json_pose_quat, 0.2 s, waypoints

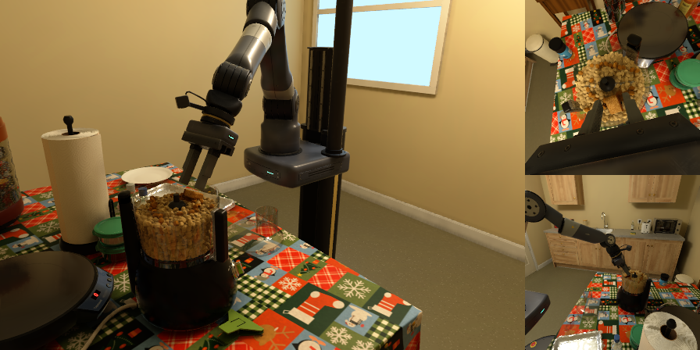R 594 351 264, 53 11 -84, 21 -98 0, 38. Camera 914 995 535, -58 -74 -34, -79 61 0
{"arm": {"position": [0.594, 0.351, 0.264], "rotation": [0.031, -0.954, -0.100, -0.280], "gripper": 0.038}}

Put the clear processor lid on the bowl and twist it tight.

{"arm": {"position": [0.582, 0.348, 0.284], "rotation": [0.033, -0.954, -0.104, -0.281], "gripper": 0.041}}
